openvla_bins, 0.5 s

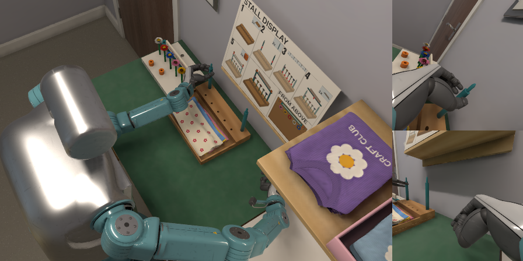R 253 161 1445, -34 -24 91, 64 -76 4, 0, tips 21 44 80, 18 47 124, 6 44 75. L 52 -245 1592, 87 -26 42, 47 69 -55, 21, tips 15 -28 125, 21 -64 126, 4 -64 125. Base. Camera 1399, 2 -51 -86

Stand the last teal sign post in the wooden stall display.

128 128 128 128 128 128 0 128 128 128 128 128 128 128 128 128 129 124 120 134 129 128 54 128 127 128 128 128 128 128 128 128 128 128 128
